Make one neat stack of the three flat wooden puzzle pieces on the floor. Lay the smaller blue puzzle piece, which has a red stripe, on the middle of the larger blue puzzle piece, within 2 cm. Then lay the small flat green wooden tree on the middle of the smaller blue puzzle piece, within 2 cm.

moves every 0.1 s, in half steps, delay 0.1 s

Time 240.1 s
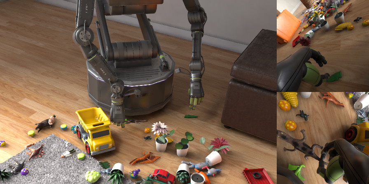C532 R483769602495588546508547412000t520535607i522550607m506545563r490543556l478542551e440654619 L582755628497600497497503600027t515474625i523432626m507432625r490460566l479461559e587654706

R497512505511514498500
R497510503508514500500
R500508502508512500500
R500510502
R498512502
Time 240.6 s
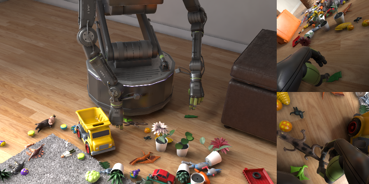C532 R483772603501585553499553415000t520535607i522550607m506545563r490543556l478542551e444656621 L582755628497600497497503600027t515474625i523432626m507432625r490460566l479461559e587654706

R500512502
R500512500
R500512500
R500510500
R500506500
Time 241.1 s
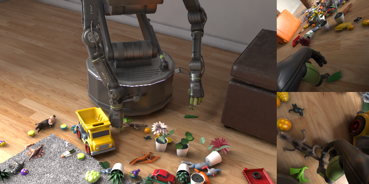C532 R483775603501585553499553415000t520535607i522550607m506545563r490543556l478542551e450657624 L582755628497600497497503600027t515474625i523432626m507432625r490460566l479461559e587654706

hold
hold
hold
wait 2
R500502500
hold
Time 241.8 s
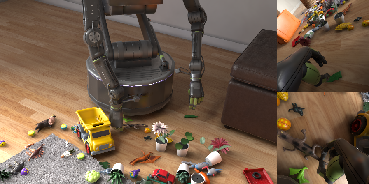C532 R483775603501585553499553415000t520535607i522550607m506545563r490543556l478542551e451657624 L582755628497600497497503600027t515474625i523432626m507432625r490460566l479461559e587654706

hold
hold
R500500500500498500500
R500500502500494500500
R501500504500492500500
R501500504500490500500
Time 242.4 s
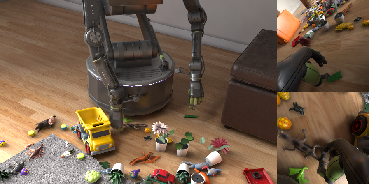C532 R483775604500585553501553415000t520535607i522550607m506545563r490543556l478542551e451657624 L582755628497600497497503600027t515474625i523432626m507432625r490460566l479461559e587654706

R502498502500490500500
R502498502500492500500
hold
hold
Rt501507496i499495497
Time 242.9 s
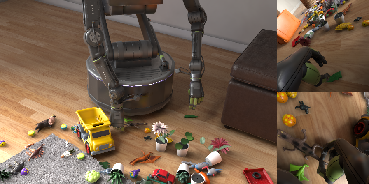C532 R483775604496585553507553415000t520535607i522550607m506545563r490543556l478542551e451657624 L582755628497600497497503600027t515474625i523432626m507432625r490460566l479461559e587654706

Rt500503499i499498499
Rt500499500i500501500
Rt500496500i501503500
Rt501494501i502505500
Rt499490499i500515500m500499505r500499502l500498504
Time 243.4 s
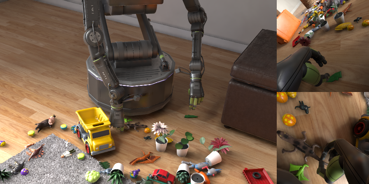C532 R483775604496585553507553415001t520533607i522553607m506545563r490543556l478542551e451657624 L582755628497600497497503600027t515474625i523432626m507432625r490460566l479461559e587654706

Rt498496500i498513501m500500506r500498506l500499503
Rt498499499i497508500m500500506r500499504l501498506
Ri497506501m500500506l500500503
R496500499502500500500i496505501r500500502l500500503
Ri496505501m500500503l500500502
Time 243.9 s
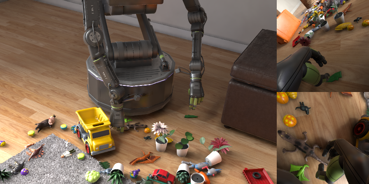C532 R483775604496585552507553415012t518527606i519564607m506544572r490541561l478540556e451657624 L582755628497600496497503600027t515474625i523432626m507432625r490460566l479461559e587654706

R496500499i497505501r500500502
Ri497504501r500500502
Rr500500502l501500501
Ri497504502
Rr500499501
Rr500499501l500499501
Rr500499501
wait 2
Lt500504501i500495501m499504498
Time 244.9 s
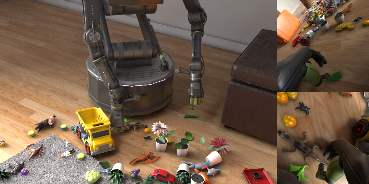C532 R483775604496585553507553415013t518527606i517566608m506544574r490540566l479539560e450657624 L582755628497600497497503600027t515474625i523432626m507432625r490460566l479461559e587654706

Lt500515502i498482502m498516486
Lt500528500i497470500m499524467
Lt500531498i495470497m501518457
Lt500523497i494481496m501506468
Li495492497
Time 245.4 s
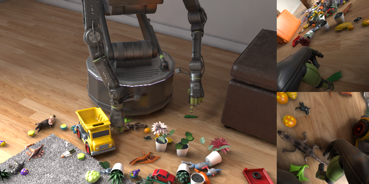C532 R483775604496585553507553415013t518527606i517566608m506544574r490540566l479539560e450657624 L582755628497600496497503600066t515508624i518396625m506457580r490460566l479461559e587654706

Lm500499495
hold
hold
R498490500 Lt500490502i500506501
R497478497 Lt500484501i500512501
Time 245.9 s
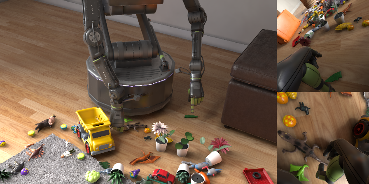C532 R483774604496585553507553415014t518527606i517568609m506544574r490540566l479539560e449657623 L582755628497600497497503600067t515510624i515400625m506456575r490460566l479461559e587654706

R498472498i499500500e457486474 Lt500485498i500510500
R503466497i500497499e461484473 Lt500490494i500506498
R506454493e455480471 Lt500490487i499508489
R507442489i501498499e451476473 L500500500t501490485i501511482
R505438487503506495500i500499499e451474473 L502510502500502498500t501492496i501506496m500500499
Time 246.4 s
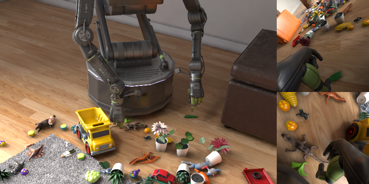C532 R484763602496585553507553416013t518527606i517567608m506544574r490540566l479539560e436652616 L582755628497600497497503600034t516487612i515419615m506456575r490460566l479461559e587654706

R504440482506512491500e454472475 L503522503500504498500t500487498i502513495m500500497r500499498l500500498
R502444482511518486500e453476479 L503526503500504498500t499498499i500502499m500500499r500499500l501500500
R502446482516522483500 L505526503501504496500t500491495i501511493m500500498r500500498l500500499
R500442480517526481500 L503526505501504496500t501483493i502516492m500500497r500500497l500500497
R501438478515526481500 L503524503498504498500t503479491i504520489l501500497
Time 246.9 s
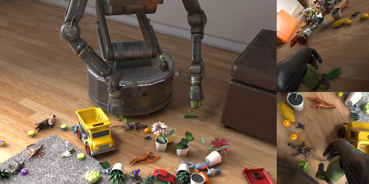C532 R486747598517578560499561421013t518527606i517566608m506544574r490540566l479539560e423645611 L583762629499600497501503600011t516472607i517435608m506456571r490460564l478461558e586656701

R499438475517526481500 L502524502498504498500t500513500i498487500m500500502r500500502l500500502
R497440475517526479500 L502522502m500501504r500500502l500500503
R494442474515526479500 L501520504i497482503r500500502l500500502
R491448475517526481500 L502518502m500500502r500500502l500500501
R490456479517526481500 L502518502
